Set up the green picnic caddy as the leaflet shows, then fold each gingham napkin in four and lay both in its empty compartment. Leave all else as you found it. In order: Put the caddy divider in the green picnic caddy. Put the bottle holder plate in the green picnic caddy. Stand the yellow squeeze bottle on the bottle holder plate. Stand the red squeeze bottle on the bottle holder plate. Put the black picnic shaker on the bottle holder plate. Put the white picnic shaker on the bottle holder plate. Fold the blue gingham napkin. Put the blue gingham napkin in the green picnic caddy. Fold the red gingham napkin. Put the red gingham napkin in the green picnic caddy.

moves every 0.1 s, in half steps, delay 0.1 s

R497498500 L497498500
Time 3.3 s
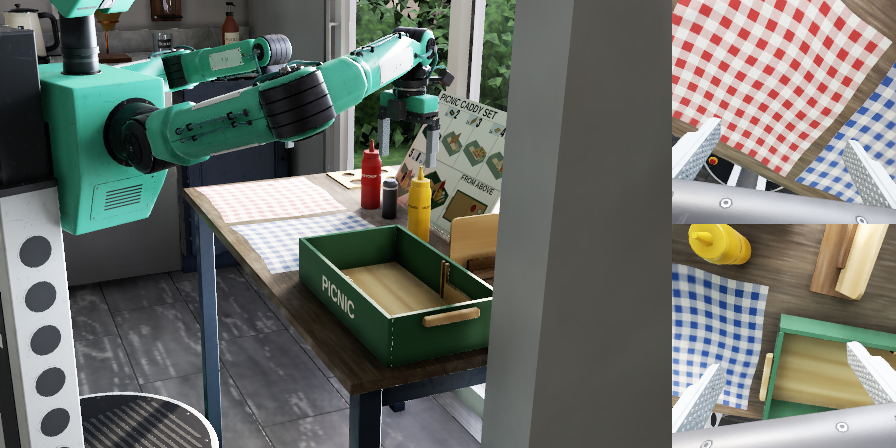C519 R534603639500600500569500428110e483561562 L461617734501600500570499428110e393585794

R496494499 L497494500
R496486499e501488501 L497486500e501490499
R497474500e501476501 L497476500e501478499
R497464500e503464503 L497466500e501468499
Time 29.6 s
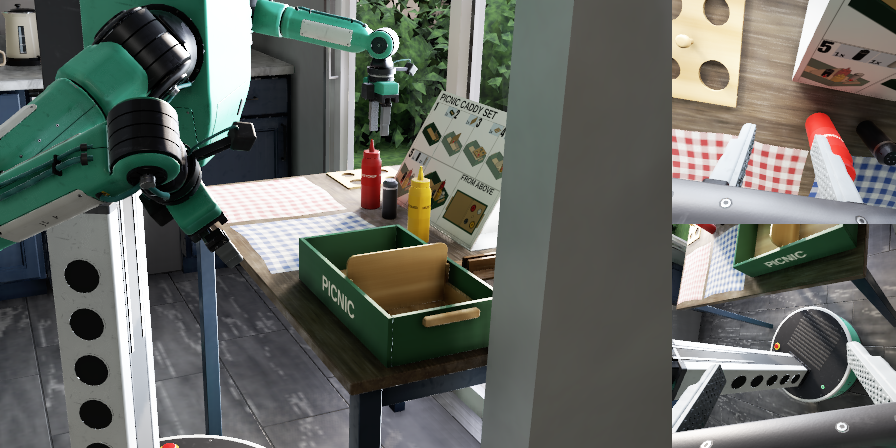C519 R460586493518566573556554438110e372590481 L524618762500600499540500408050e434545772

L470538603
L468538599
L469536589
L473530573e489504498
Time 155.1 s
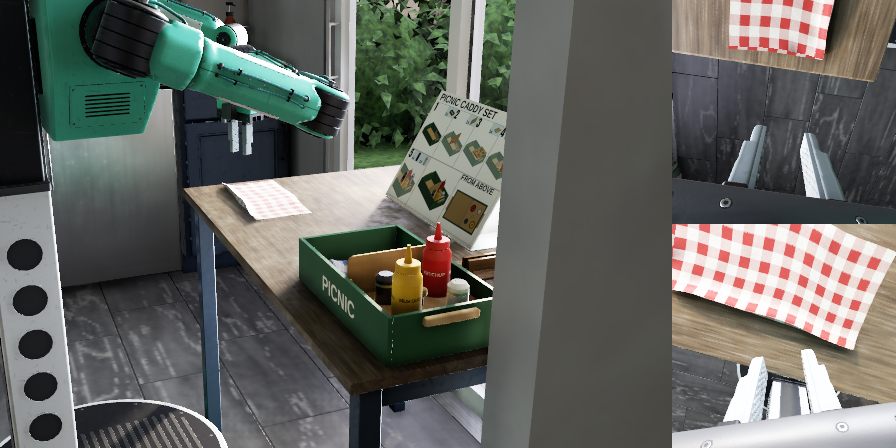C519 R442622732500600500571500430032e489581653 L430617791500600500407500463032e344536815

R494482519500538500500
R492482517500538500500e489496520
R493482516500534500500e496482519
R495484514500530500500e502468518
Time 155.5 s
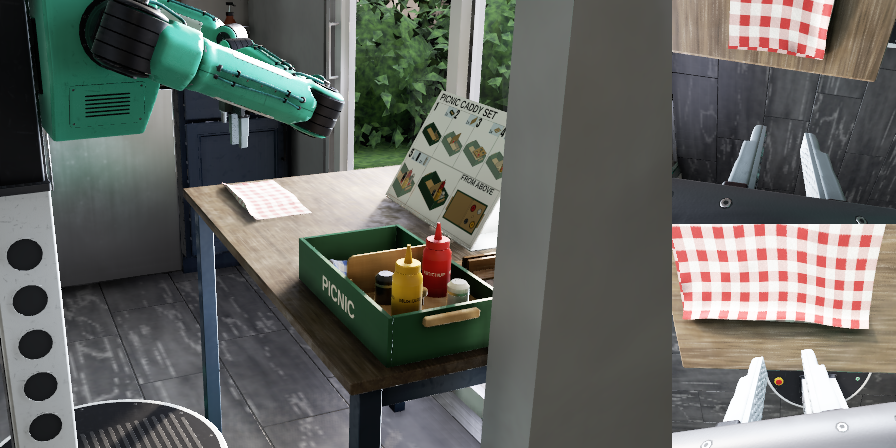C519 R441619736500600500552500415032e487580657 L430617791500600500407500463032e344536815

R496488510500524500500e502476513
R497490506500516500500
R497494500501508501500
hold
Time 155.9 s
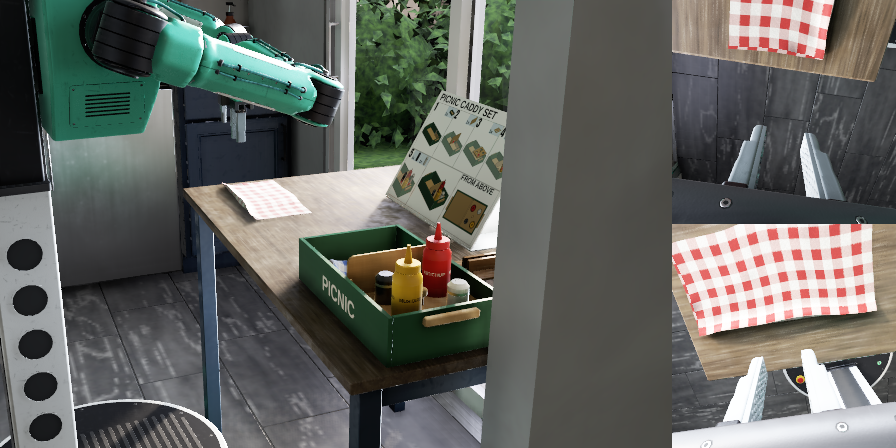C519 R441617738500600500538500408032e487577659 L430617791500600500407500463032e344536815

hold
hold
R511524502500500500533
R526550508
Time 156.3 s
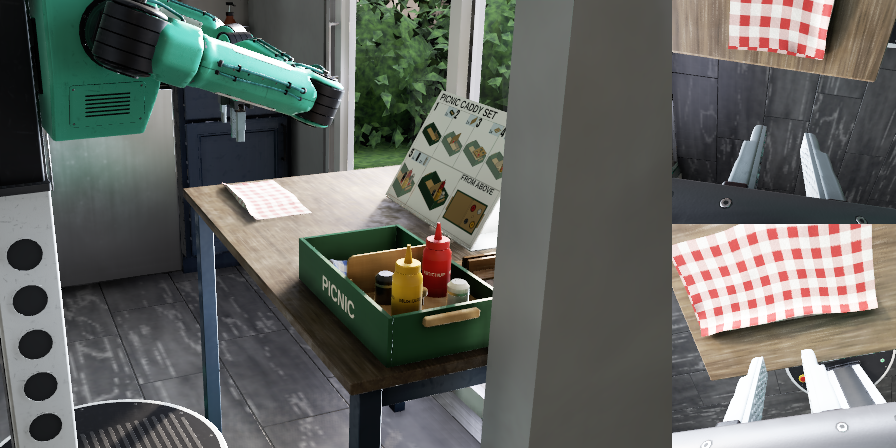C519 R441619738500600500538500407038e487577658 L430617791500600500407500463032e344536815

R537572513
R543584515501498499500
R544590514
R539588511500498500500e491524495
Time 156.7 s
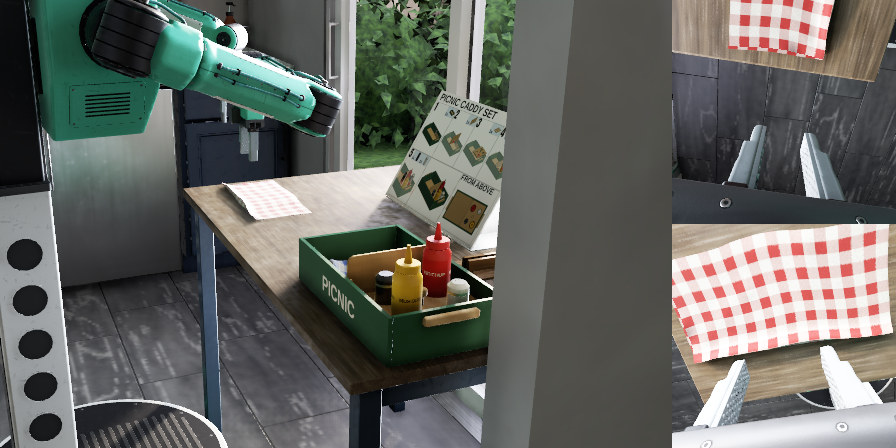C519 R450636742500600500538500408065e486584656 L430617791500600500407500463032e344536815

R524582506
R511574502
R503558500
R499544499501500499500
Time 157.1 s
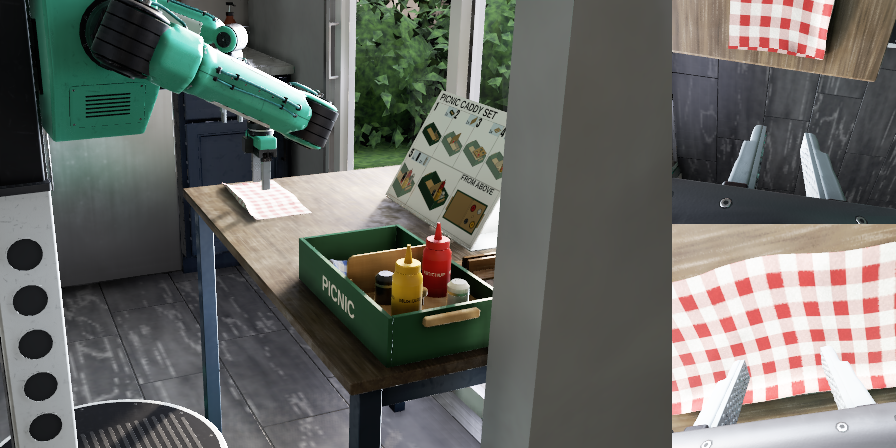C519 R454652743499600499539500408065e483589655 L430617791500600500407500463032e344536815

R499530499
R497522497
R500510497
hold
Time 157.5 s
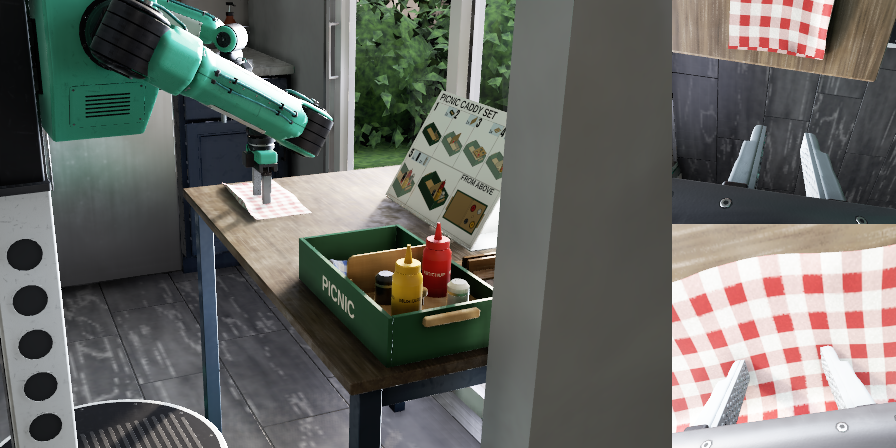C519 R454657743500600499539499408065e482591655 L430617791500600500407500463032e344536815

hold
R500504497501500501496
hold
R500504497501500501496
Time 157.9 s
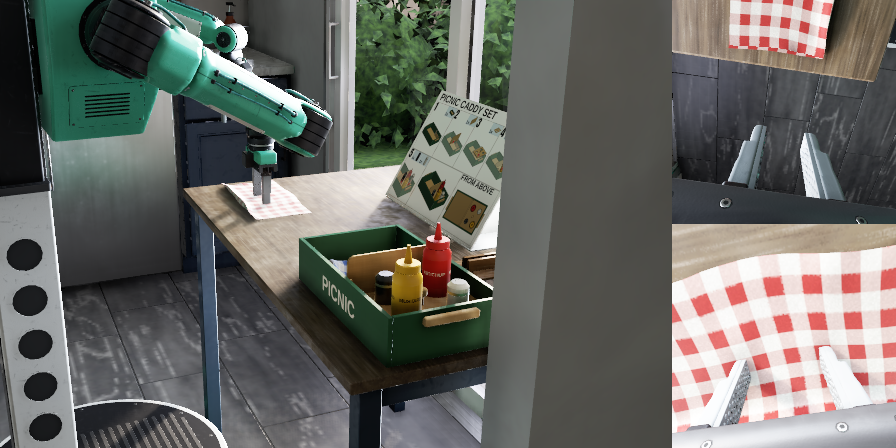C519 R454657743500600500539499408061e482591655 L430617791500600500407500463032e344536815

hold
R499504499501500501496
hold
R499504499501500501496
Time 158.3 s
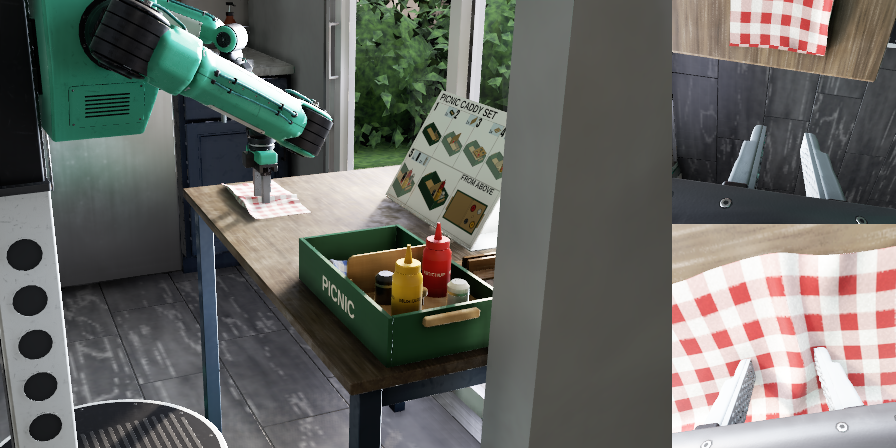C519 R454657743500600499539499408053e482591655 L430617791500600500407500463032e344536815

hold
R499504499501500501496
hold
R497504497501500501496
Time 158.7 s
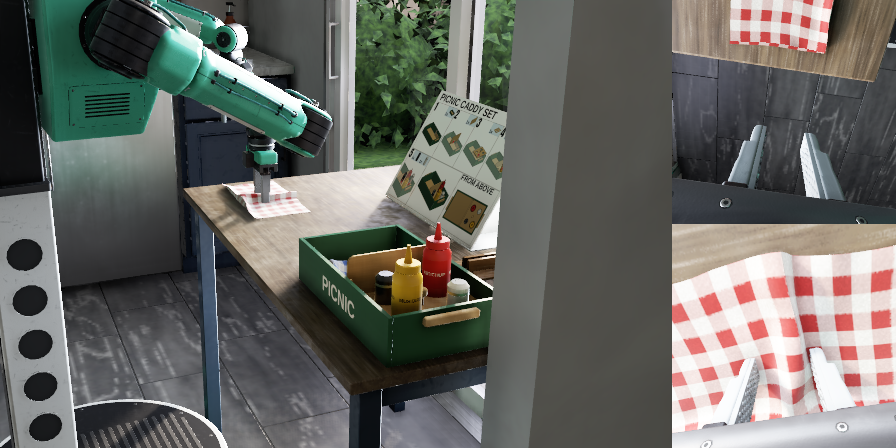C519 R454657743500600499539499408046e482591655 L430617791500600500407500463032e344536815

hold
R498506496500500500496
hold
R499504499501500501496
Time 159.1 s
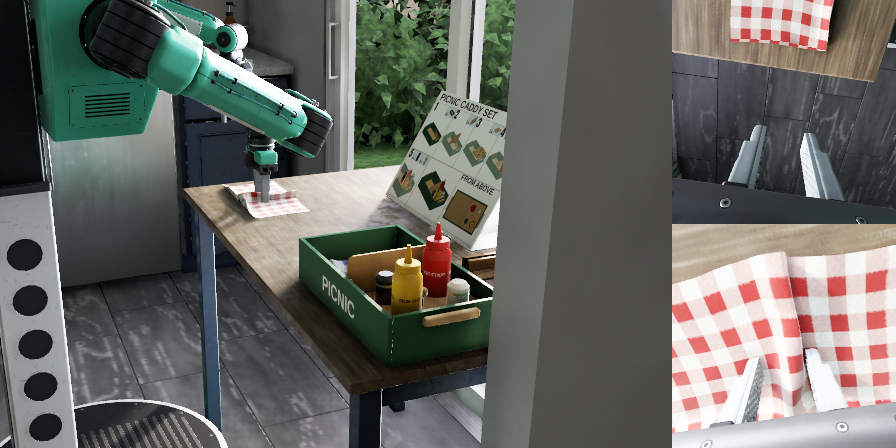C519 R454657743501600499539499408039e482591655 L430617791500600500407500463032e344536815

hold
R500504497501502501496
hold
R498506496500500500496
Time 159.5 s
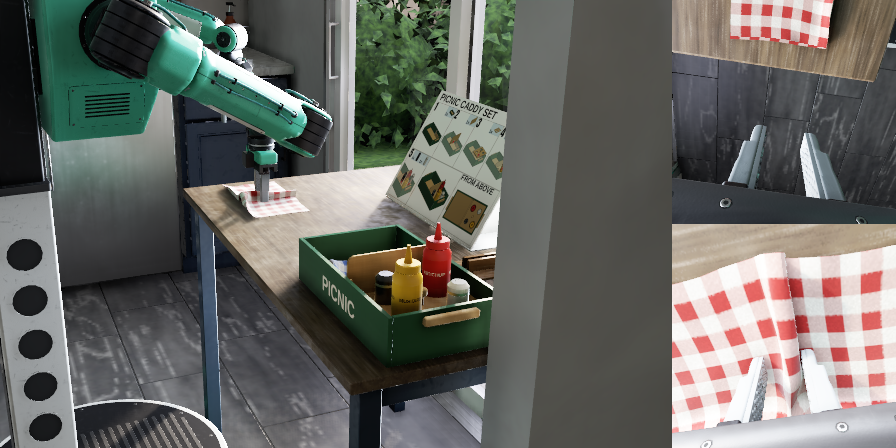C519 R454657743500600500539500408031e482592655 L430617791500600500407500463032e344536815

hold
R499504499501500501496
hold
R498504496501500501496
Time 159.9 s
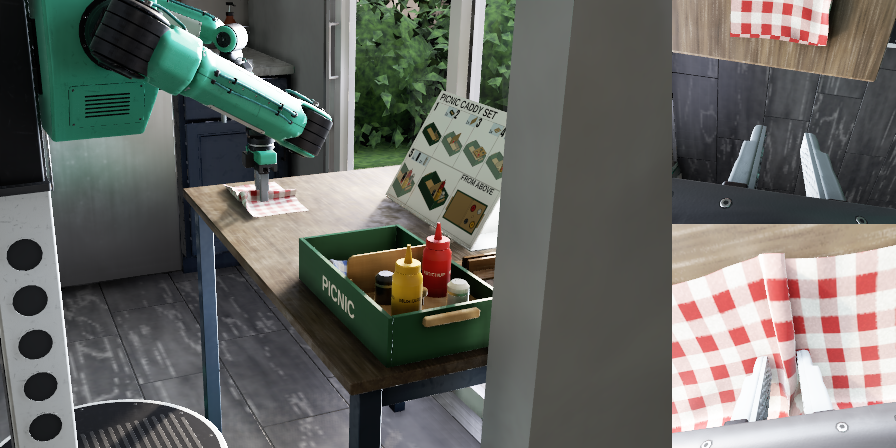C519 R454657743500600500539500408024e482592655 L430617791500600500407500463032e344536815

R498506496500500500500
R499506499500500500496
hold
R499504499501500501496
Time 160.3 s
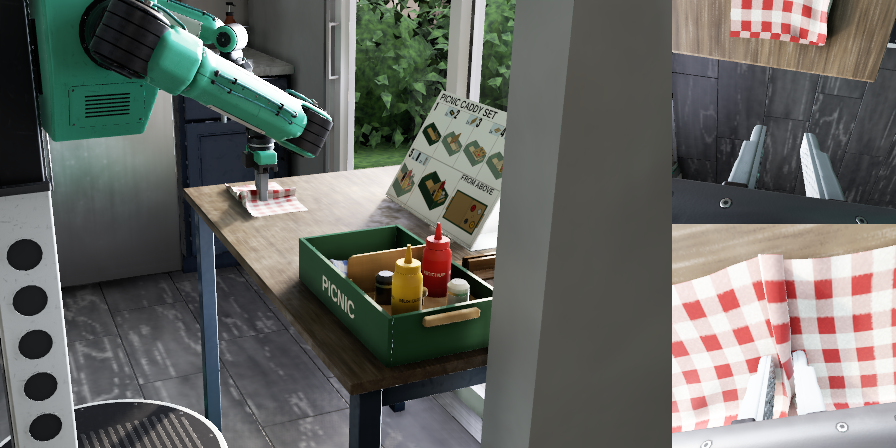C519 R454657743501600500539499408016e482591655 L430617791500600500407500463032e344536815

hold
R497504497500500500497
hold
R499504499501500501497
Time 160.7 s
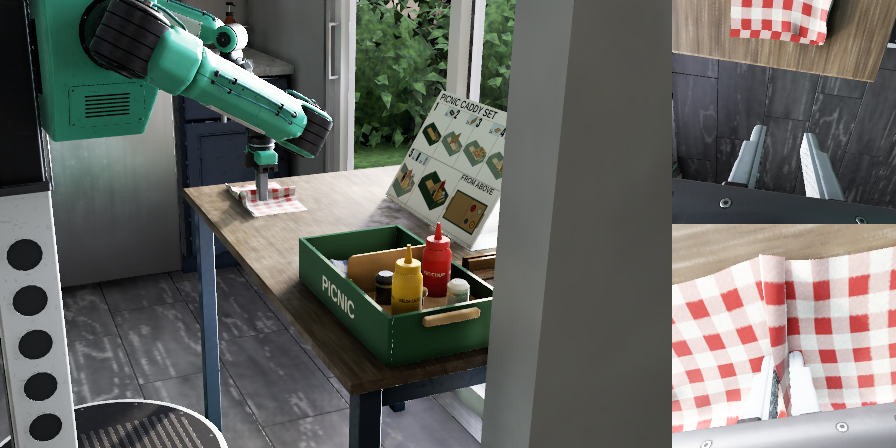C519 R454657743501600500539499408011e482591655 L430617791500600500407500463032e344536815

hold
R500504497500500500497
R500504497500500500500
hold
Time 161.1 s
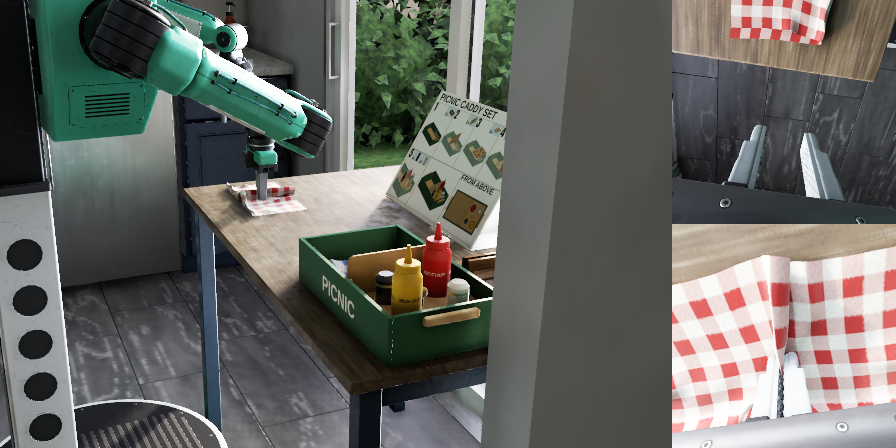C519 R454657743501600500539500408002e482592655 L430617791500600500407500463032e344536815

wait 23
R500500497
R500492497
R500480497
R499466499e509482503
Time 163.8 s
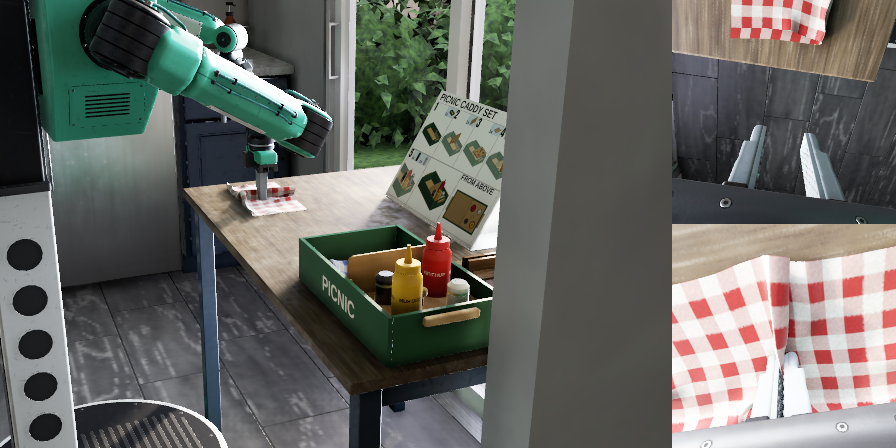C519 R454656743500600500539500408002e482591655 L430617791500600500407500463032e344536815

R497450497e512474505
R498442496e512474505
R500448497e510478504
R500460497
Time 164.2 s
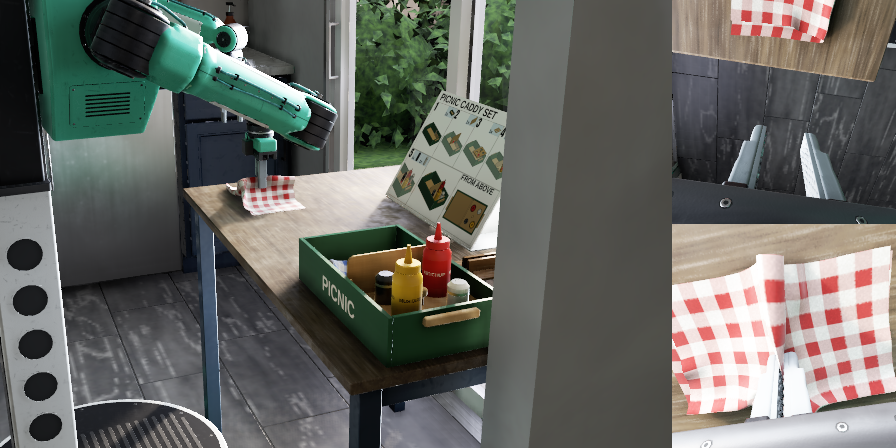C519 R454645743500600500539500408002e485586655 L430617791500600500407500463032e344536815

R500478497
hold
R500498497
hold
R500494497
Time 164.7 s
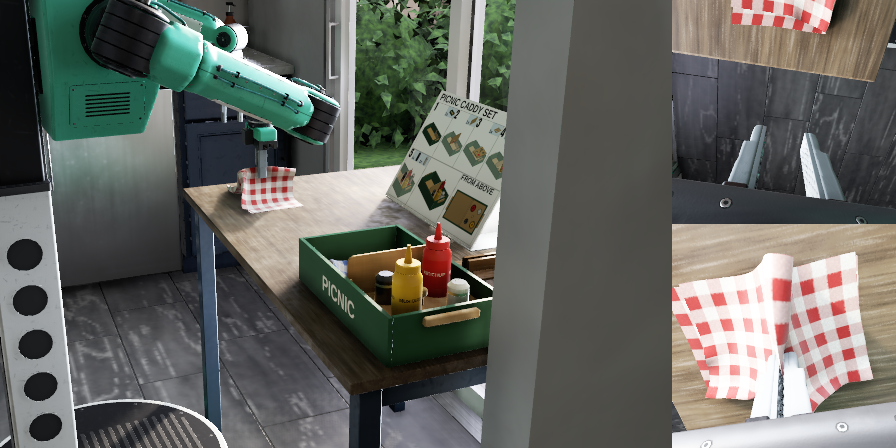C519 R454642743500600500539500408002e485585655 L430617791500600500407500463032e344536815

R501470493
R505442486
R508424480
R512420473
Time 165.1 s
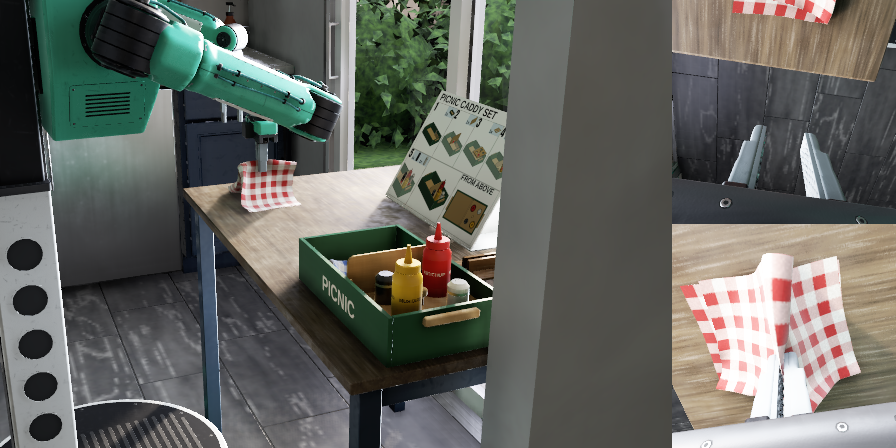C519 R455634741500600500539500408002e488581654 L430617791500600500407500463032e344536815

R518424457e533466473
R528436438e539470455
R534452420e542482432
R541466407e541488418
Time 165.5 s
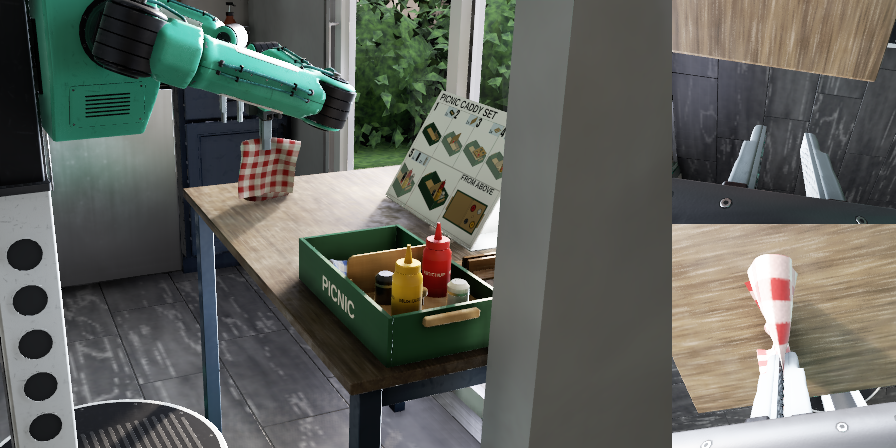C519 R459619731500600500539500408002e497575644 L430617791500600500407500463032e344536815

R543474401e539490408
R543476398
R542476399
R543474401
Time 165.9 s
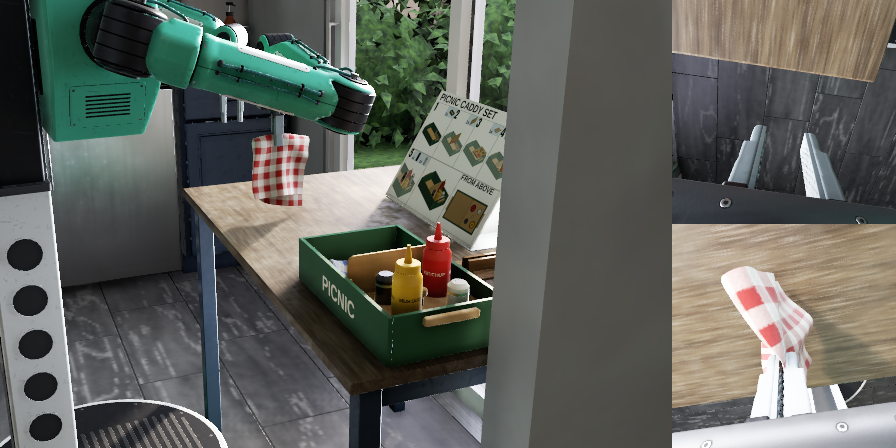C519 R469613708500600501539501408002e504573623 L430617791500600500407500463032e344536815

R545476399
R545476399
R542476399e506476396
R545474399e502472390
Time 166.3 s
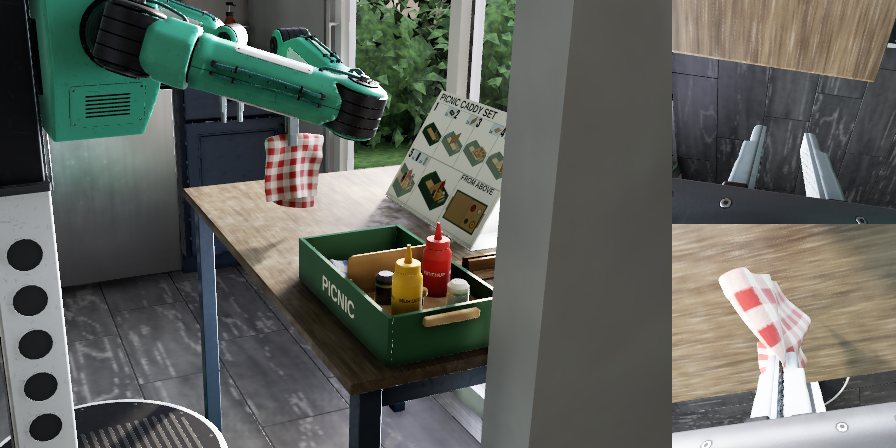C519 R478608690500600501539501408002e507569600 L430617791500600500407500463032e344536815

R543476401
R543476401
R543474401
R543474401
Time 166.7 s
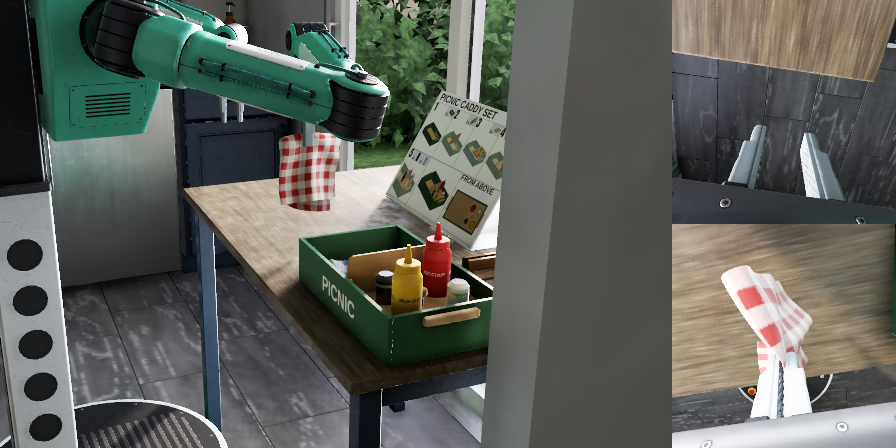C519 R487603669500600501539501408002e504564576 L430617791500600500407500463032e344536815

R543476401499500499500
R542478402
R543480401
R545484399
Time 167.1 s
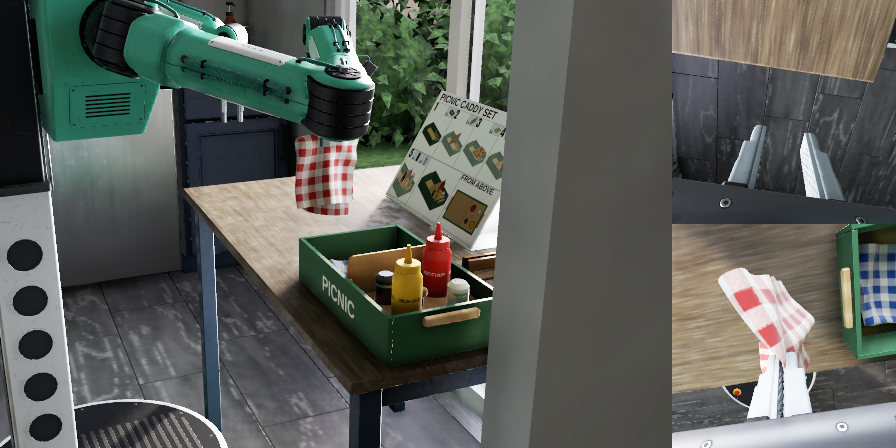C519 R496598648500600500539500408002e495558553 L430617791500600500407500463032e344536815

R545490399e443464409
R545494399
R543496401
R541498404
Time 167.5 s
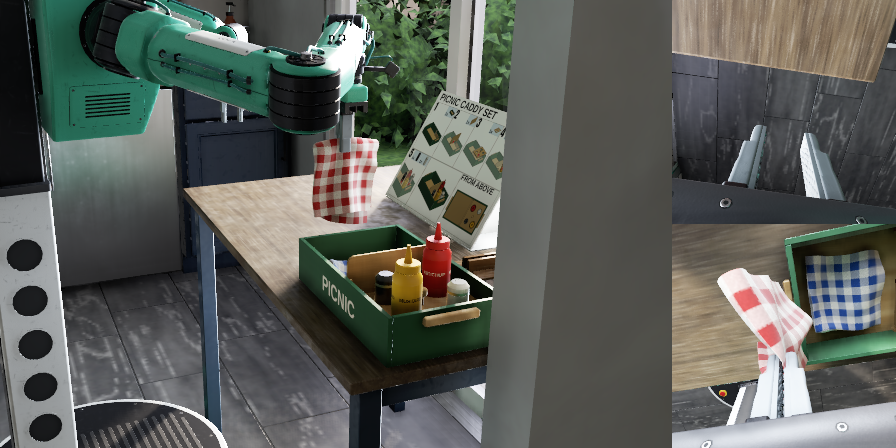C519 R506597627500600500539500408002e482551535 L430617791500600500407500463032e344536815

R535498415
R531498428
R529498437
R526498440499500499500
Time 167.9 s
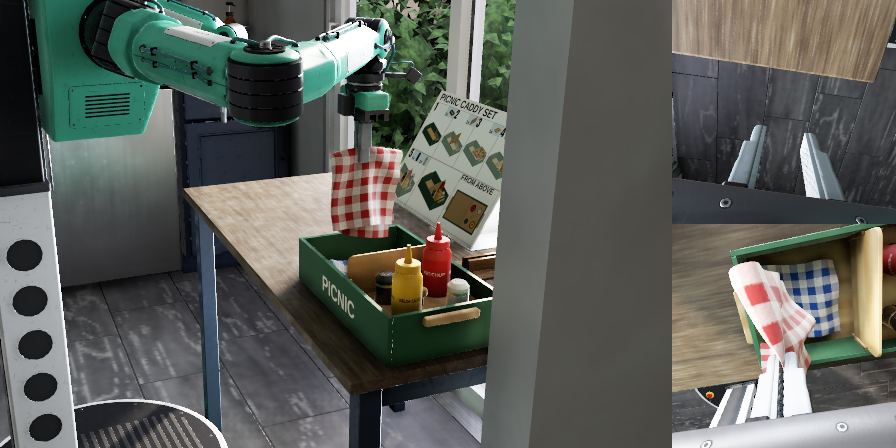C519 R514597608499600501539501408002e471547525 L430617791500600500407500463032e344536815

R521498448
R516498460
R508498480
R501498493
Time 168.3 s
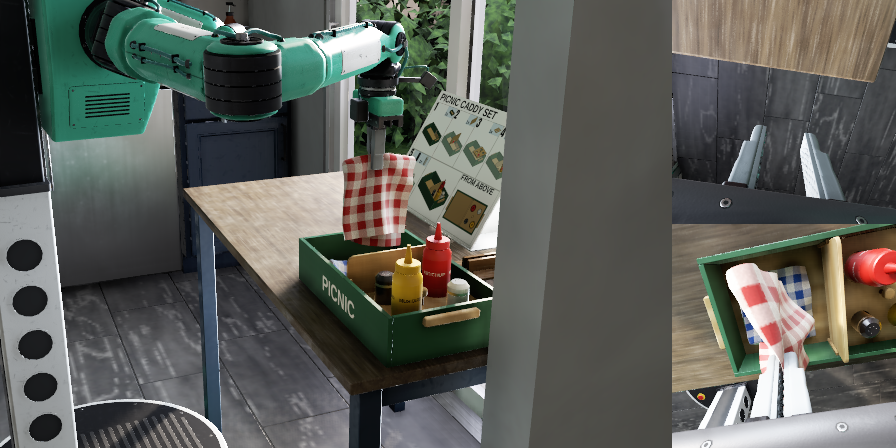C519 R518597600500600500539500408002e466544522 L430617791500600500407500463032e344536815

hold
hold
hold
hold
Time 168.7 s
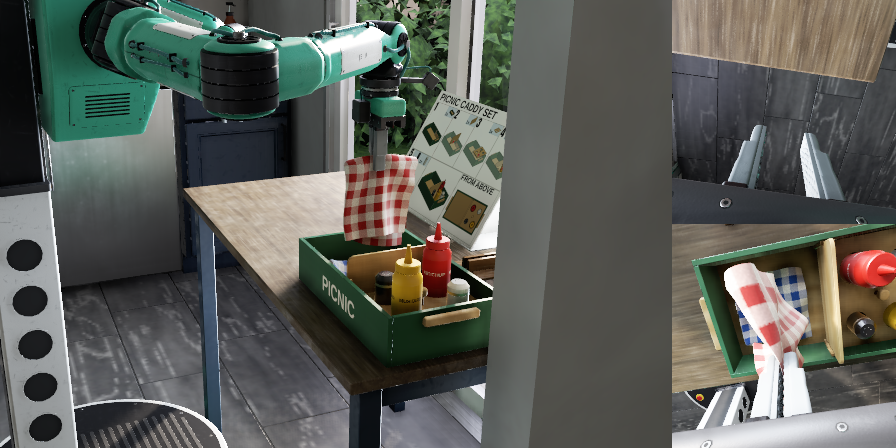C519 R518597599500600500539500408002e466544522 L430617791500600500407500463032e344536815

R496498502
hold
hold
hold
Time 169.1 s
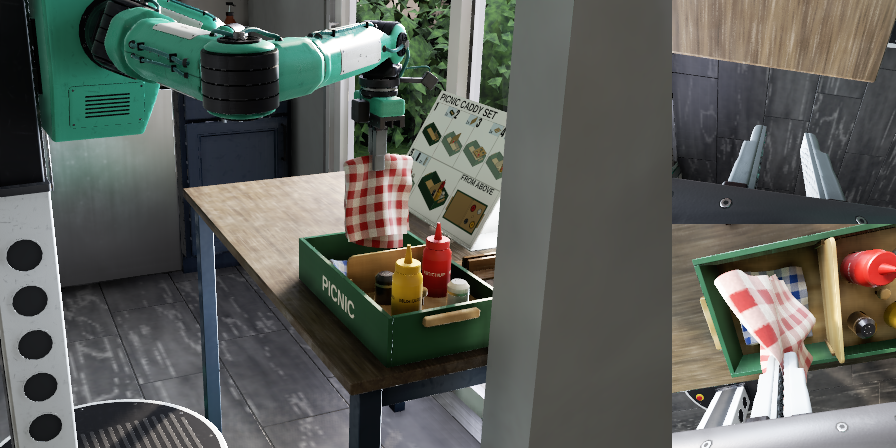C519 R517597600500600500539500408002e466544522 L430617791500600500407500463032e344536815

hold
hold
hold
hold
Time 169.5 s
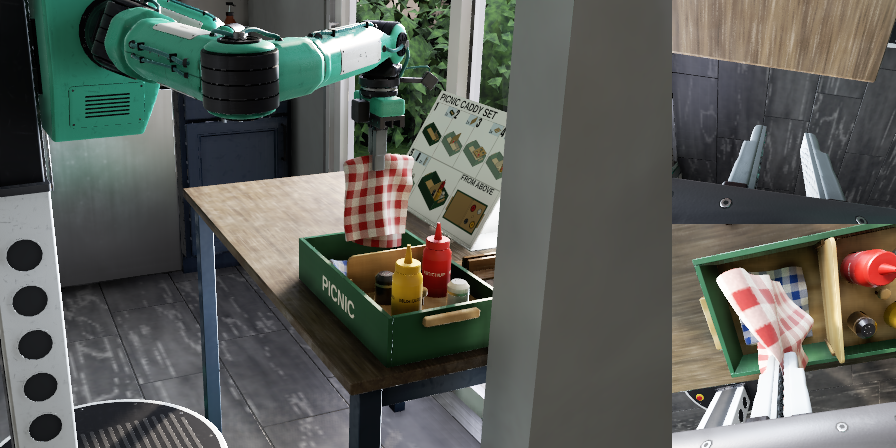C519 R517597600500600500539500408002e466544522 L430617791500600500407500463032e344536815

hold
hold
hold
hold
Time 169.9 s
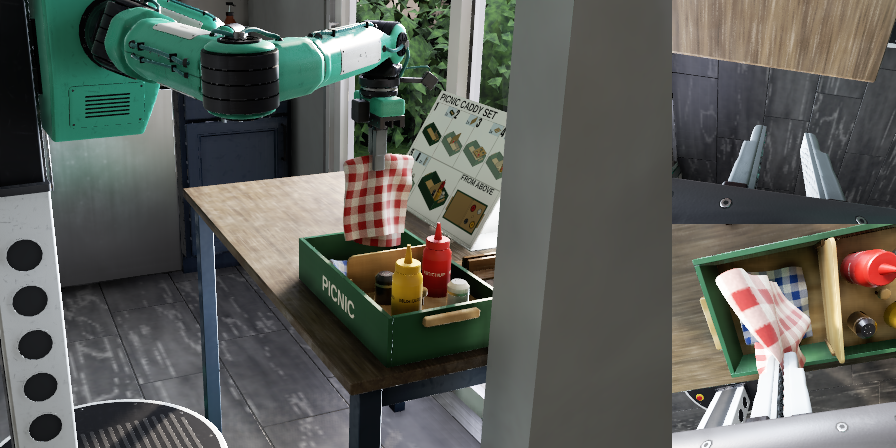C519 R517597600500600500539500408002e466544522 L430617791500600500407500463032e344536815

hold
hold
hold
hold
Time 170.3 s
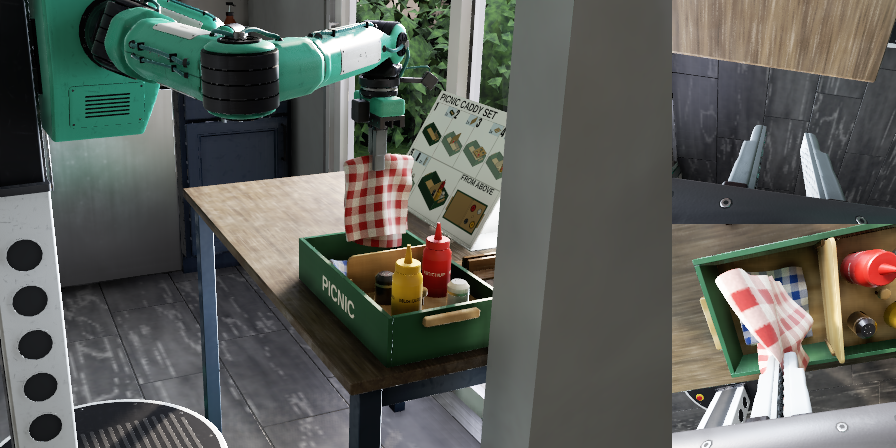C519 R517597600500600500539500408002e466544522 L430617791500600500407500463032e344536815

hold
hold
hold
hold
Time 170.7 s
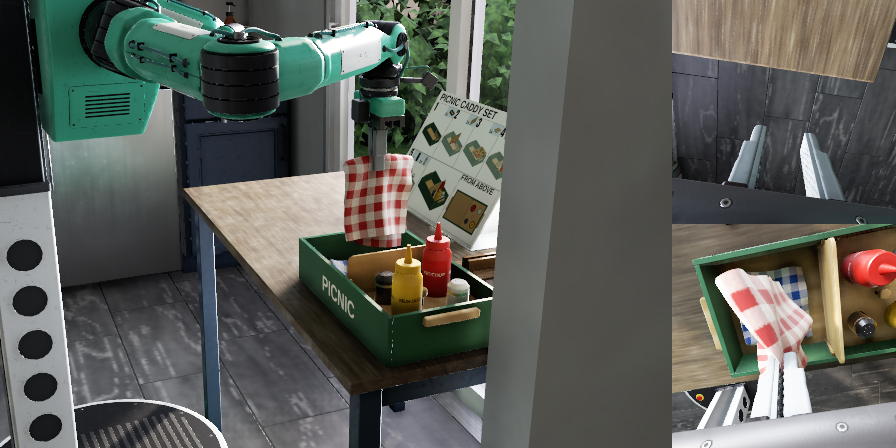C519 R517597600500600500539500408002e466544522 L430617791500600500407500463032e344536815

hold
R502522489
R508548477
R509562470
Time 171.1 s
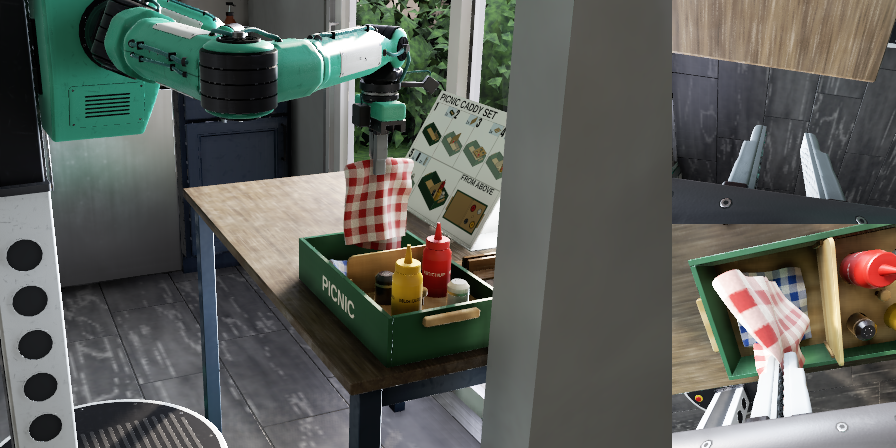C519 R519603597500600500539500408002e465544521 L430617791500600500407500463032e344536815

R509564470
R510564474
R506564481
R502564489
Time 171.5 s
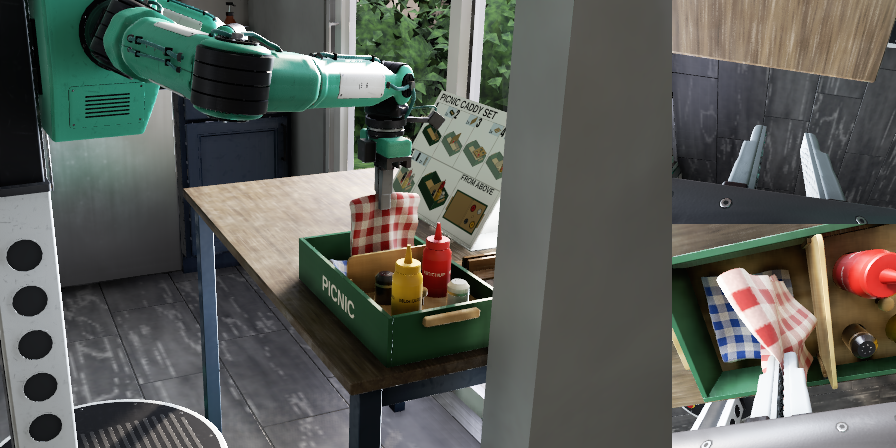C519 R521616592500600500539500408002e464545520 L430617791500600500407500463032e344536815

R496562499
R491554516
R483546533
R479544543
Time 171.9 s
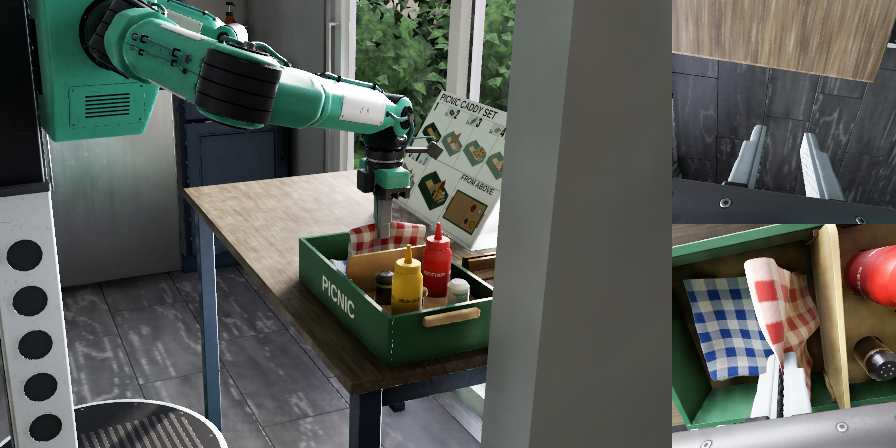C519 R519628595500600500539500408002e467548522 L430617791500600500407500463032e344536815

R479542543
R480538542
R480536539e526518522
R480534536e526518525
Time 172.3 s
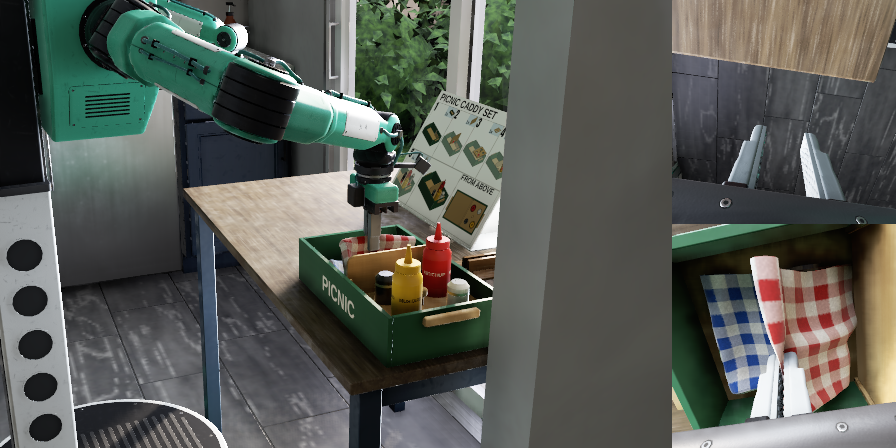C519 R515638605500600500539500408002e472554527 L430617791500600500407500463032e344536815

R483532536
R480534536
R483532533
R485528530
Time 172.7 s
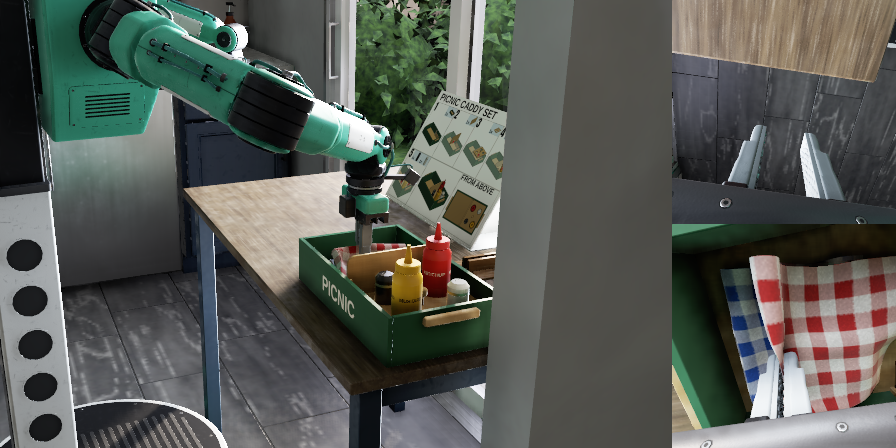C519 R512645612500600500539500408002e477559532 L430617791500600500407500463032e344536815

R488522524
R491512513
hold
hold
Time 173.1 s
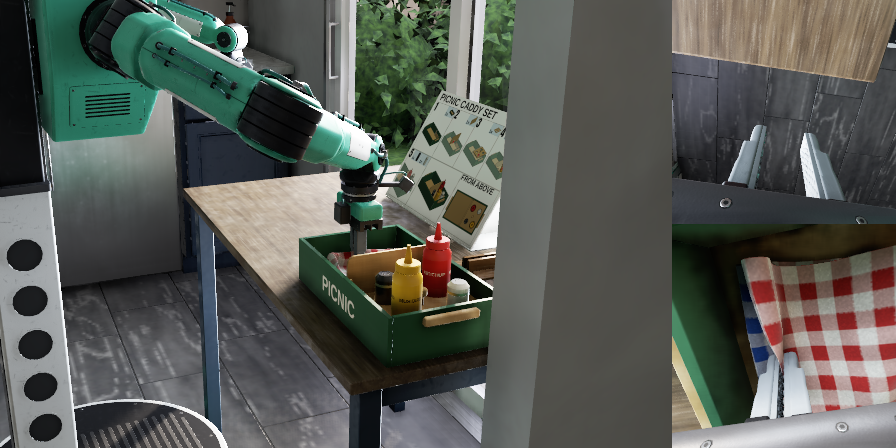C519 R511648615500600500539499408002e478561534 L430617791500600500407500463032e344536815

R499498499
hold
hold
R500498500
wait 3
R499500499500500500535
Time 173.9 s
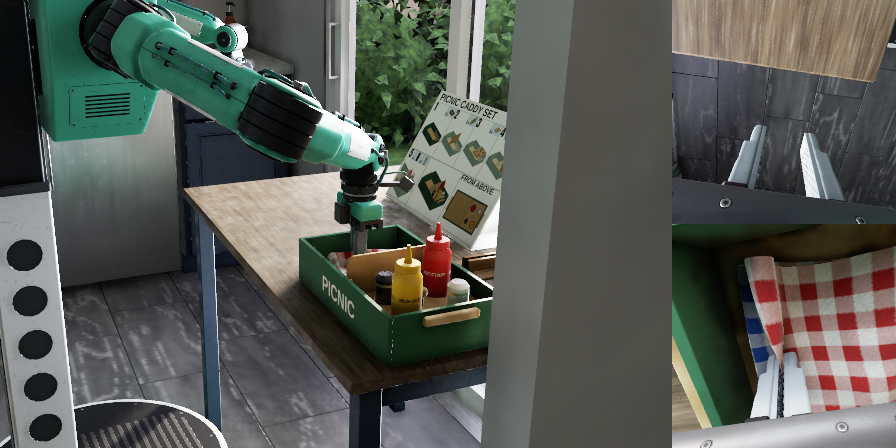C519 R511648615500600500539500408002e478561534 L430617791500600500407500463032e344536815

hold
hold
hold
R499484499
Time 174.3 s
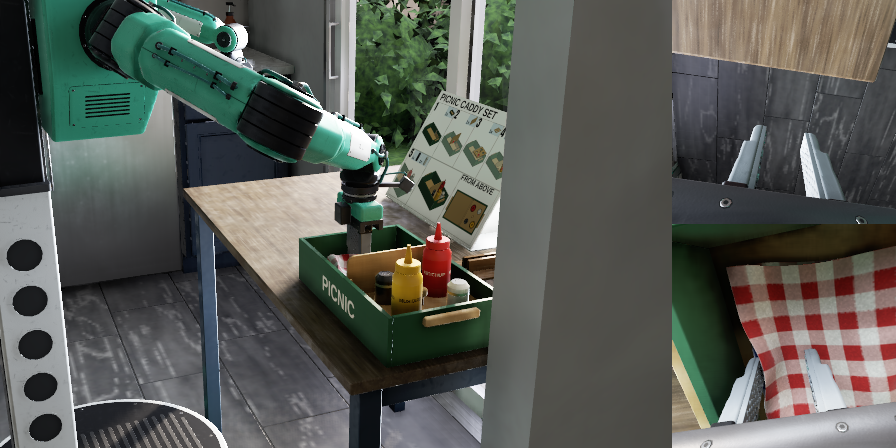C519 R511648615500600500539500408037e478561534 L430617791500600500407500463032e344536815

R499458499
R499432499
R497414500
R486406498
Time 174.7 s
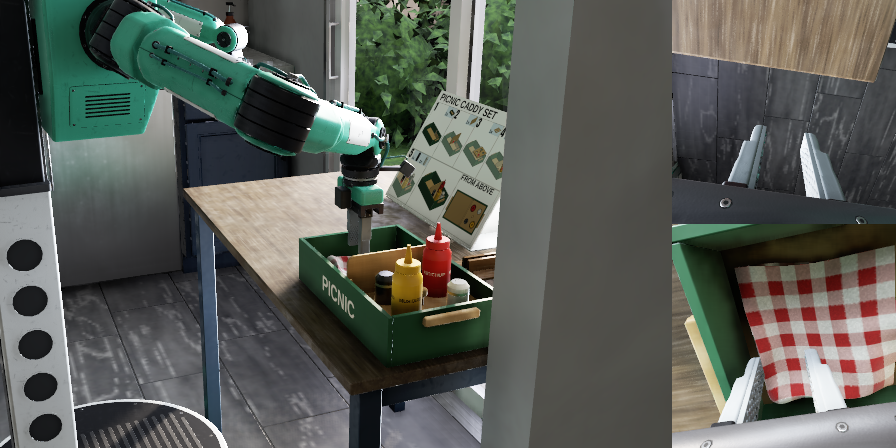C519 R511633615500600500539500408037e477557531 L430617791500600500407500463032e344536815

R469406495
R447416492
R429430491
R422446490
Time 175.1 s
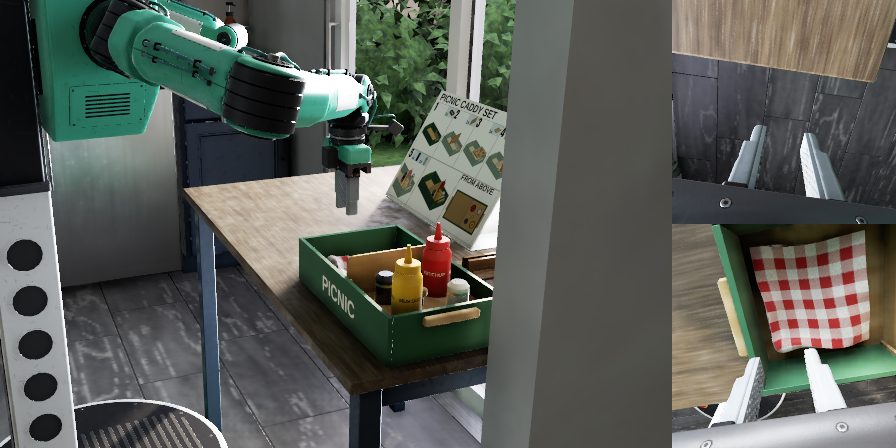C519 R499616614501600500539500408037e472551526 L430617791500600500407500463032e344536815

R425456490
R437466491
R454476493
R473486497
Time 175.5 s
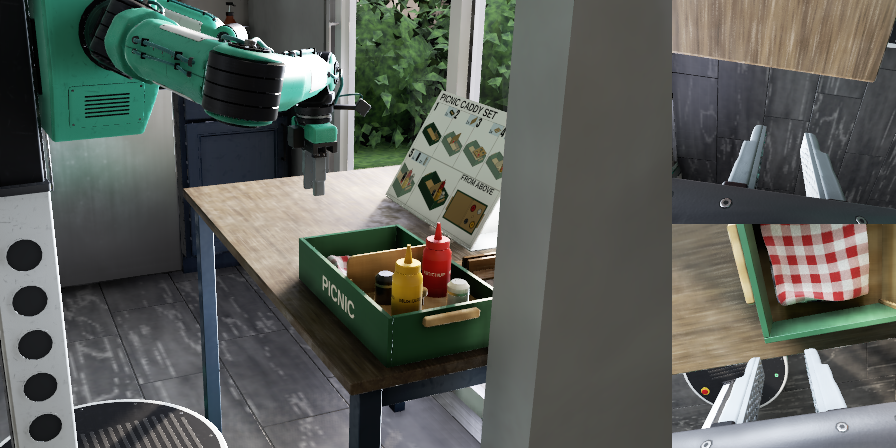C519 R488610612501600500539500408037e467547522 L430617791500600500407500463032e344536815

R486494498
hold
hold
hold
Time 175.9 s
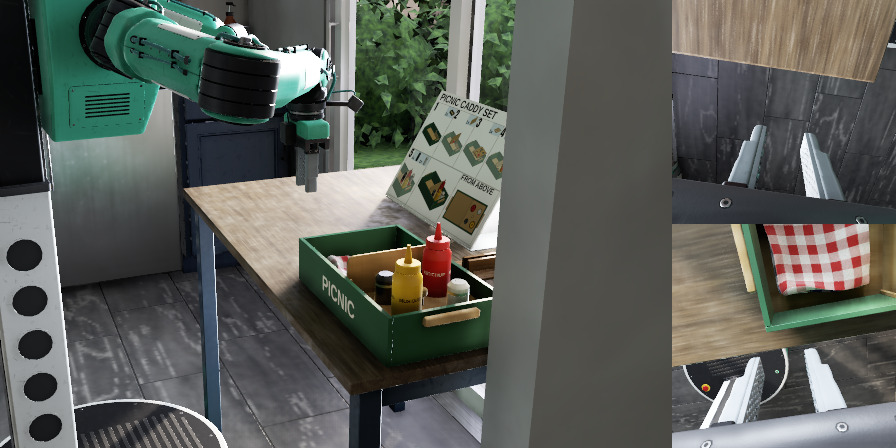C519 R486610612500600500539500408037e466546522 L430617791500600500407500463032e344536815

hold
hold
hold
hold
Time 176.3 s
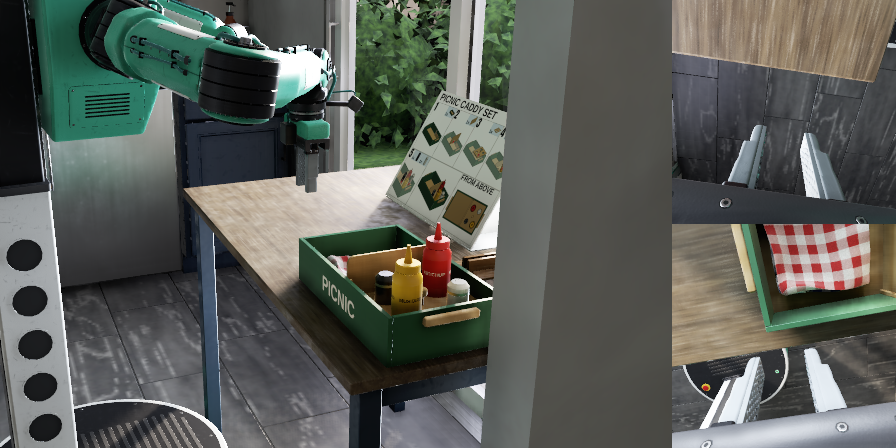C519 R486610612500600500539500408037e466546522 L430617791500600500407500463032e344536815

hold
hold
hold
hold
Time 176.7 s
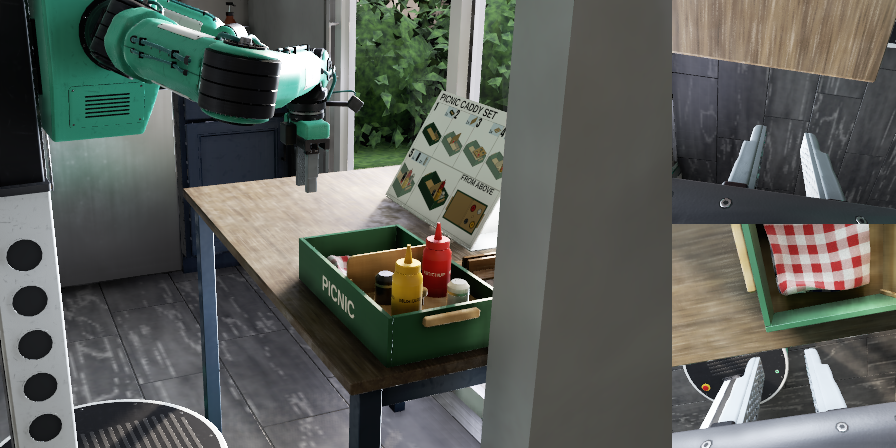C519 R486610612500600500539500408037e466546522 L430617791500600500407500463032e344536815

done
